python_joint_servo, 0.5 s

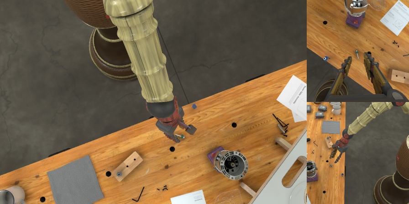R joints -3 54 -8 98 27 16 120, 779 75 97, 35 14 -93, 60 -79 10, 42. Torso joints 364. Camera 745 -13 940, -13 5 -99, 36 93 0
arm.servo_j([-0.052, 0.945, -0.133, 1.707, 0.472, 0.282, 2.092])
arm.gripper.move(0.042)
torso.move(0.364)

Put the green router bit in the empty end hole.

arm.servo_j([-0.112, 1.132, -0.204, 1.373, 0.006, 0.731, 2.434])
